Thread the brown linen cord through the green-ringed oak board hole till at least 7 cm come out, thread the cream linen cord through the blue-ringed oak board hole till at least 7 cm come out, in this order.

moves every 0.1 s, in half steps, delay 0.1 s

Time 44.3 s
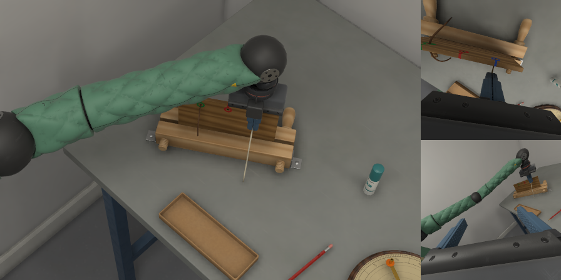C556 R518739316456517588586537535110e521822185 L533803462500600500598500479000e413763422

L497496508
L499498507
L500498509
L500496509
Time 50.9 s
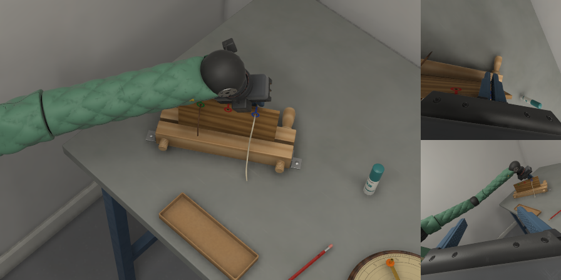C556 R517739317456518588586537535110e521822185 L537805478541585533591464480004e392773428

hold
L499496498
L499498503
L500498513
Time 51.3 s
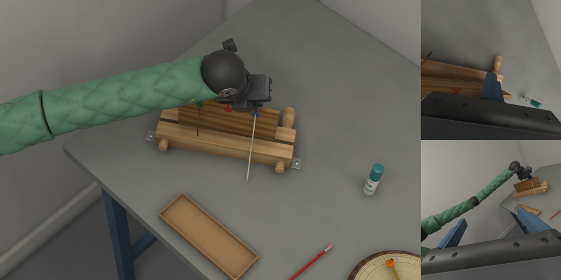C556 R517739317456518588586537535110e521822185 L537804478541585533591464480000e392772428

L502498528502500499500
L507500543506498499500
L509506551506498499500
L508514554506498499500
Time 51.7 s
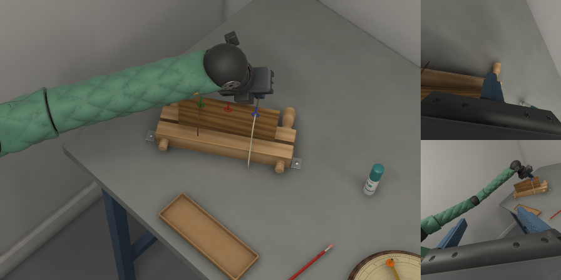C556 R517739317456518588586537535110e521822185 L539805486541584535591464480000e395771428

L506518550506498499500
L506518539506500499500
L501514526504500500500
L499506512
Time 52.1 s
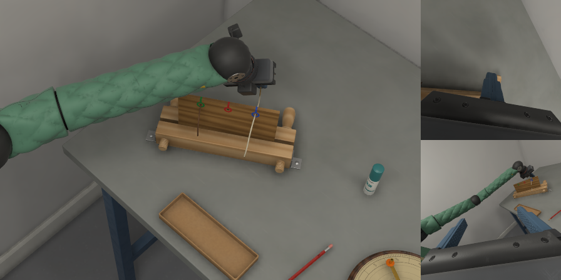C556 R517739317456518588586537535110e521822185 L541810496541583539591465479000e400770426

hold
hold
hold
hold
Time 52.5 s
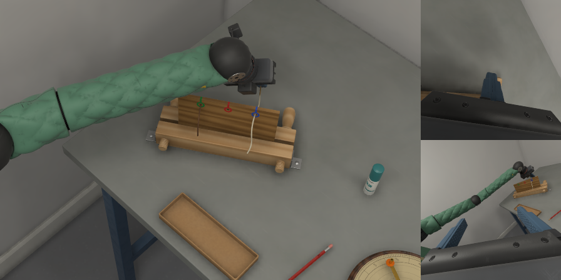C556 R517739316456518588586537535110e521822185 L541810496540583539591465479000e401770425

hold
L499498498500500500540
L497496499500500500540
L497496499500500500540
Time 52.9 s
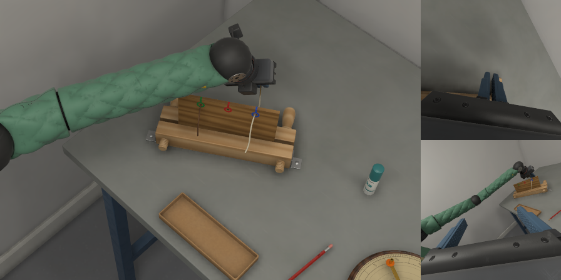C556 R517739317456518588586537535110e521822185 L541811496540583539591466479017e401770425

L497496499500500500532
hold
hold
hold
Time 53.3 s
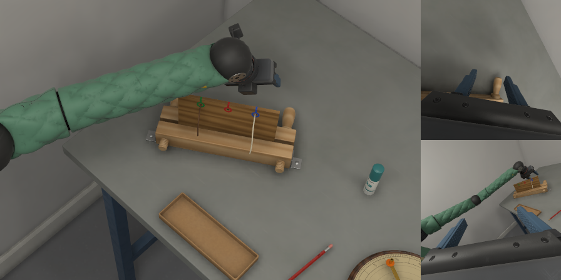C556 R517739317456518588586537535110e521822185 L541810496540583539592466479060e401770425

L497480499
L497456499
L496426495
L495406489
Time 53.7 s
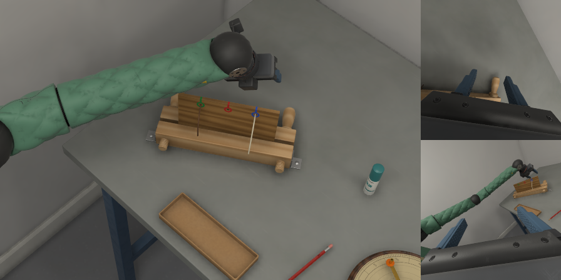C556 R517739317456518588586537535110e521822185 L541805496540583539592466479060e401768426

L493398481
L491402471
L492410469
L492426469497500499500
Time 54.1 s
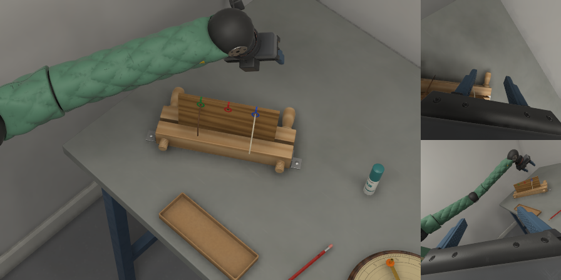C556 R517739316456517588586537535110e521822185 L539782491540583539591466479060e398760430

L493444472e516490497
L495460480
L497476488
hold
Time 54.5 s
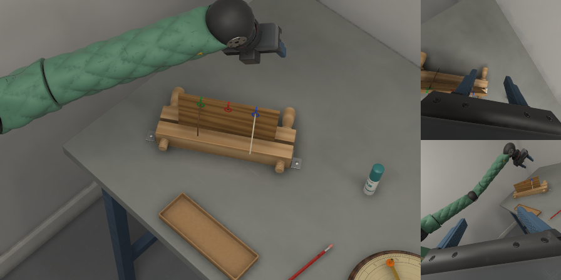C556 R517739317456518588586537535110e521822185 L539773487541583538591465479060e398758430

hold
hold
hold
hold
